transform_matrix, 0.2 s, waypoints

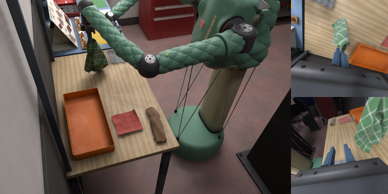R 649 -288 1006, 0 93 -37, 100 0 0, 28. L 839 -151 1138, 1 -1 -100, -11 99 -1, 2. Base. Camera 967 1176 2011, -25 -65 -72, -95 31 5
right matrix: -0.004 1.000 0.003 0.649 0.365 -0.002 0.931 -0.288 0.931 0.004 -0.365 1.006; gripper: 0.028
left matrix: -0.994 -0.106 0.008 0.839 -0.106 0.994 -0.008 -0.151 -0.007 -0.009 -1.000 1.138; gripper: 0.002
base: 0.000 0.000 0.000

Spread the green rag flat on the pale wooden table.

right matrix: 0.001 1.000 0.004 0.649 0.368 -0.004 0.930 -0.288 0.930 0.001 -0.368 1.006
left matrix: -0.996 -0.085 0.003 0.798 -0.085 0.996 -0.004 -0.116 -0.003 -0.005 -1.000 1.178; gripper: 0.000
